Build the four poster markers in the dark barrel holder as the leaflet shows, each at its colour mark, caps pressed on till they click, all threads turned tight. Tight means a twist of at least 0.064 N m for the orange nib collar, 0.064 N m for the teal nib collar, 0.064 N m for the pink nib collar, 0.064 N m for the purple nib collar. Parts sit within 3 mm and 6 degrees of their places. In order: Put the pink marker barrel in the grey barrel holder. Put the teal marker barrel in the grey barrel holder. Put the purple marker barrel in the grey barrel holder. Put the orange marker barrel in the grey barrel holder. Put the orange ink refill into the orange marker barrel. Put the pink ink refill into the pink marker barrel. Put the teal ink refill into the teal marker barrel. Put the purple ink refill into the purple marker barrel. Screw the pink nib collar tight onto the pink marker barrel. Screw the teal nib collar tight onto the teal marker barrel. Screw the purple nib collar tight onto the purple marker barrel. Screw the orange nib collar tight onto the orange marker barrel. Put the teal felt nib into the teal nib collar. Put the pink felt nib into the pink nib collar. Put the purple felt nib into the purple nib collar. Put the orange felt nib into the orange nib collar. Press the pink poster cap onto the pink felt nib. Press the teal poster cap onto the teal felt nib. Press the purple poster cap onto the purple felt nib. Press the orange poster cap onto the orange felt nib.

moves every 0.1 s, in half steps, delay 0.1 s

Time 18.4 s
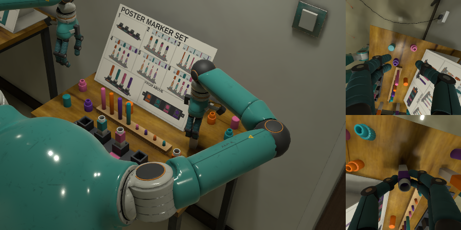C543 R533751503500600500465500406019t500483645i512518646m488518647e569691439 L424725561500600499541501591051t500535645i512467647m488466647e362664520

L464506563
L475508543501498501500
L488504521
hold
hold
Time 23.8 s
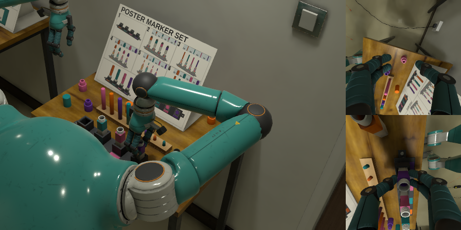C543 R490749481496600498440495420021t500481646i512519646m488519647e560689452 L417727574500600500538500592051t500535645i512467647m488466647e364666522

R500462500t500496500i500504500m500504500
R501442499t500488499i500512500m500511500
R511430497500496500500t500488500m500511500
R547446490500486497500
R583470481501478496500t500496500
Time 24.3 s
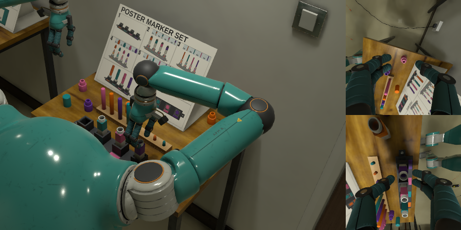C543 R491737481496600498441496419042t500470646i512529646m488529647e560683450 L417727574500600500538500592051t500535645i512467647m488466647e364666522

R599496476503472494500e557494416
R595512478504472496500e550502415
R571522482501480496500e536510435
R547522487500490497500e521506456
R523514494e508504480
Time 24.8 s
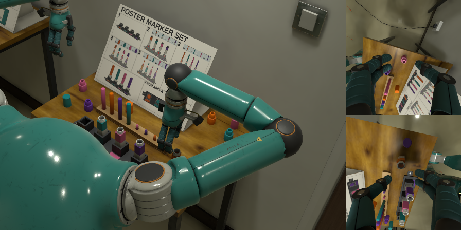C543 R514736475499600500460500408049t500466646i512532646m488532647e573682430 L417727574500600500538501592051t500535645i512467647m488466647e364666522

hold
hold
hold
R501520501500496500500t500504500i500497501m500496500
R501542501501494501500t500505500i500496501m500495500
